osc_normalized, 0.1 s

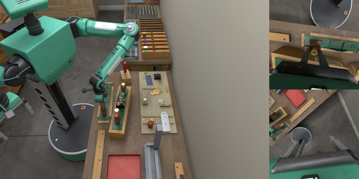R 376 -439 522, 0 0 -100, 0 -100 0, 110. L 402 -1 138, 0 -1 -100, -41 91 0, 32. Base. Camera 931 -551 1116, -30 58 -76, 90 45 -1

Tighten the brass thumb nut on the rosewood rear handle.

[0.000, 0.000, 0.000, 0.000, 0.000, 0.000, -1.00, 0.000, 0.000, 0.000, 0.000, -0.002, 0.335, 0.43, 0.000, 0.000, 0.000]
